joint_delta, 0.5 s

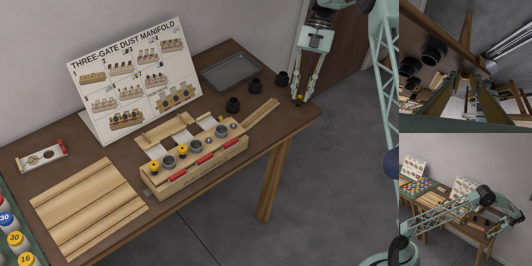R joints 36 64 67 12 87 14, 703 -407 29, -36 52 -77, -82 -57 0, 29. Torso joints 153. Camera 69 573 1117, 50 -40 -77, -61 -79 1

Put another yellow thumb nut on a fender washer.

R500494499499508501492
